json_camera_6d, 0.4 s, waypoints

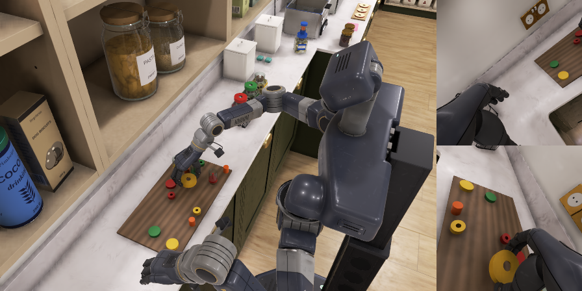R -113 126 1313, 0 73 68, -87 34 -36, 53, tips 15 11 125, 24 79 125, 7 79 125, -10 40 61, -21 39 55. L -102 314 820, 0 73 68, 90 30 -32, 96, tips 15 12 123, 21 -106 124, 4 -106 125, -13 -107 122, -28 -104 102. Base. Camera 1047, 0 -73 -68
{"right": {"position": [-0.113, 0.126, 1.313], "rotation": [0.495, 0.595, -0.633, -0.869, 0.338, -0.362], "gripper": 0.053, "thumb": [0.015, 0.011, 0.125], "index": [0.024, 0.079, 0.125], "middle": [0.007, 0.079, 0.125], "ring": [-0.010, 0.040, 0.061], "little": [-0.021, 0.039, 0.055]}, "left": {"position": [-0.102, 0.314, 0.820], "rotation": [0.440, -0.613, 0.657, 0.898, 0.297, -0.325], "gripper": 0.096, "thumb": [0.015, 0.012, 0.123], "index": [0.021, -0.106, 0.124], "middle": [0.004, -0.106, 0.125], "ring": [-0.013, -0.107, 0.122], "little": [-0.028, -0.104, 0.102]}, "base": [0.000, 0.000, 0.000]}

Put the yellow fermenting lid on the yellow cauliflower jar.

{"right": {"position": [-0.092, 0.063, 1.273], "rotation": [0.444, 0.612, -0.655, -0.896, 0.303, -0.324], "gripper": 0.039, "thumb": [0.016, 0.023, 0.124], "index": [0.024, 0.075, 0.125], "middle": [0.007, 0.072, 0.124], "ring": [-0.009, 0.041, 0.057], "little": [-0.021, 0.040, 0.053]}, "left": {"position": [-0.102, 0.314, 0.819], "rotation": [0.440, -0.613, 0.656, 0.898, 0.296, -0.325], "gripper": 0.096, "thumb": [0.015, 0.012, 0.123], "index": [0.021, -0.106, 0.124], "middle": [0.004, -0.106, 0.125], "ring": [-0.013, -0.107, 0.122], "little": [-0.028, -0.104, 0.102]}, "base": [0.000, 0.000, 0.000]}
